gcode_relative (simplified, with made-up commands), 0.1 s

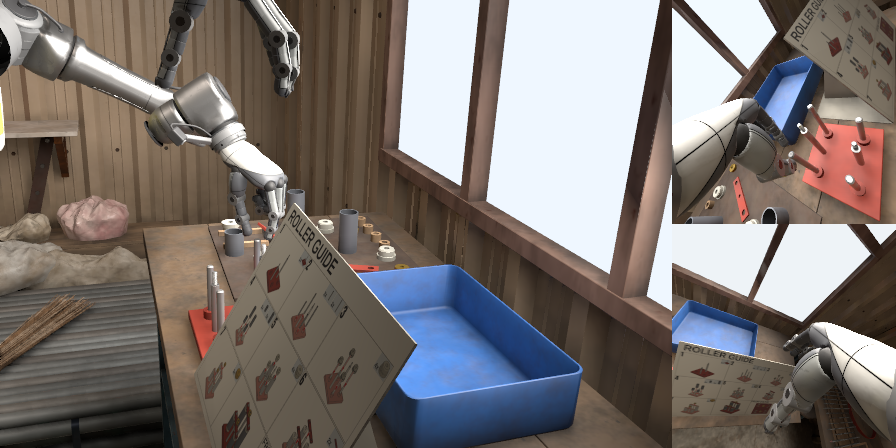R 596 -373 470, 0 0 -100, 100 -6 0, 104, tips 9 -10 133, 25 112 135, 7 113 135, -11 113 131. L 584 2 167, 2 -1 -100, -91 41 -2, 12, tips 15 -31 134, 17 -71 136, 7 -47 77, -11 -43 70. Base. Camera 715 -1088 569, 0 94 -33, 100 1 4

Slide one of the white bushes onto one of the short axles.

T2 G91 G1 X-0.7 Y0.3 Z2.9 A0.0 B0.0 C0.0 S12.3
